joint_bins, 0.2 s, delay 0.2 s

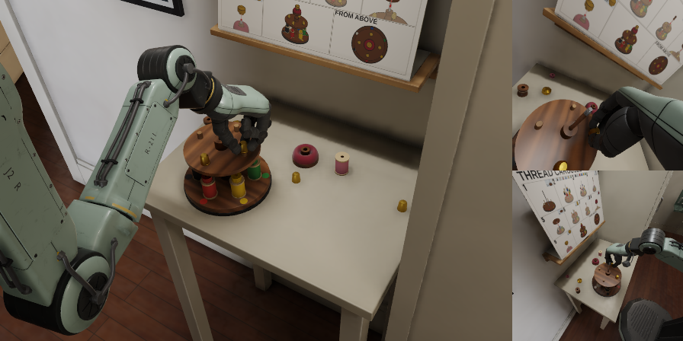R joints -27 -7 119 -20 -81 33, 491 151 137, 0 0 -100, 99 -13 0, 8, tips 20 41 148, 31 68 150, 9 69 150, -13 51 67. Torso joints 787. Camera 41 -454 800, 44 56 -70, 73 -67 -8

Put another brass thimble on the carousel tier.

128 127 125 128 132 129 0 128 128 128 128 128 128 128 128 128 128 128 128 128
